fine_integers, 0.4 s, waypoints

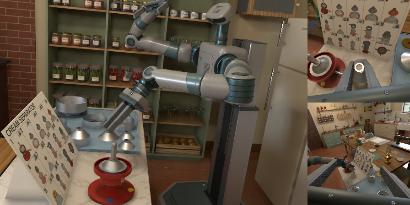R 464 -52 598, 55 77 -32, 73 -63 -27, 128. L 678 444 172, 65 21 -73, 31 -95 0, 27. Base. Camera 801 1526 601, -25 -93 -28, -97 23 9
46368,-5205,59767,-20028,-6952,-12311,12800,67781,44379,17201,-27858,-4477,-10994,2686,0,0,0

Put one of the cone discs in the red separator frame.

46380,-5174,59760,-20023,-6949,-12320,12800,67717,59983,24692,-26327,-7842,-10395,1720,-1,-7,-2
